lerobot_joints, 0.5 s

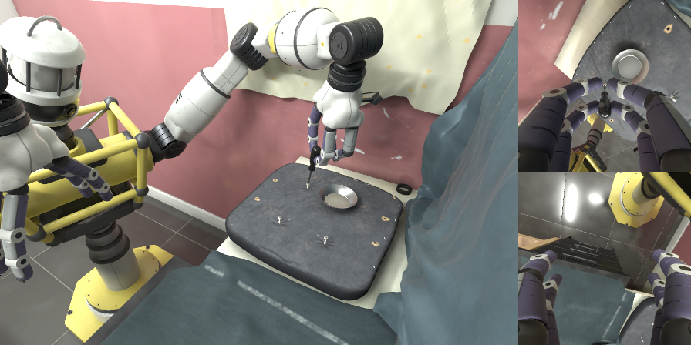R joints 126 20 -65 101 125 -115 -30, 479 -83 218, 0 0 -100, -58 81 0, 202, tips 29 -117 235, 29 116 235, -29 116 235, -29 -116 235. L joints 161 35 -147 71 -50 111 -20, 674 601 226, -20 15 -97, 82 -51 -25, 11, tips 29 19 235, 29 -18 235, -29 -22 235, -29 24 235. Torso joints 222. Camera 1106 -32 672, -62 53 -58, 65 76 0
{"right_j1.pos": 126.1, "right_j2.pos": 20.3, "right_j3.pos": -64.9, "right_j4.pos": 101.5, "right_j5.pos": 125.4, "right_j6.pos": -115.1, "right_j7.pos": -30.3, "right_grip.pos": 100, "right_thumb_x.pos": 29.5, "right_thumb_y.pos": -116.6, "right_thumb_z.pos": 234.6, "right_index_x.pos": 29.5, "right_index_y.pos": 116.4, "right_index_z.pos": 234.7, "right_middle_x.pos": -29.5, "right_middle_y.pos": 116.4, "right_middle_z.pos": 234.7, "right_ring_x.pos": -29.5, "right_ring_y.pos": -116.4, "right_ring_z.pos": 234.7, "left_j1.pos": 161.2, "left_j2.pos": 35.4, "left_j3.pos": -146.7, "left_j4.pos": 70.7, "left_j5.pos": -49.9, "left_j6.pos": 110.9, "left_j7.pos": -19.9, "left_grip.pos": 6, "left_thumb_x.pos": 29.5, "left_thumb_y.pos": 18.5, "left_thumb_z.pos": 234.8, "left_index_x.pos": 29.5, "left_index_y.pos": -18.3, "left_index_z.pos": 234.8, "left_middle_x.pos": -29.5, "left_middle_y.pos": -21.7, "left_middle_z.pos": 234.8, "left_ring_x.pos": -29.5, "left_ring_y.pos": 23.7, "left_ring_z.pos": 235.2, "t1.pos": 222.0}

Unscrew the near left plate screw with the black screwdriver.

{"right_j1.pos": 126.1, "right_j2.pos": 20.3, "right_j3.pos": -64.9, "right_j4.pos": 101.5, "right_j5.pos": 125.4, "right_j6.pos": -115.1, "right_j7.pos": -30.3, "right_grip.pos": 100, "right_thumb_x.pos": 29.5, "right_thumb_y.pos": -116.6, "right_thumb_z.pos": 234.7, "right_index_x.pos": 29.5, "right_index_y.pos": 116.3, "right_index_z.pos": 234.7, "right_middle_x.pos": -29.5, "right_middle_y.pos": 116.3, "right_middle_z.pos": 234.7, "right_ring_x.pos": -29.5, "right_ring_y.pos": -116.3, "right_ring_z.pos": 234.7, "left_j1.pos": 162.8, "left_j2.pos": 36.3, "left_j3.pos": -147.2, "left_j4.pos": 73.3, "left_j5.pos": -49.7, "left_j6.pos": 112.8, "left_j7.pos": 34.8, "left_grip.pos": 6, "left_thumb_x.pos": 29.5, "left_thumb_y.pos": 19.0, "left_thumb_z.pos": 234.3, "left_index_x.pos": 29.5, "left_index_y.pos": -18.5, "left_index_z.pos": 234.9, "left_middle_x.pos": -29.5, "left_middle_y.pos": 26.1, "left_middle_z.pos": 209.1, "left_ring_x.pos": -29.5, "left_ring_y.pos": -26.0, "left_ring_z.pos": 209.0, "t1.pos": 222.7}
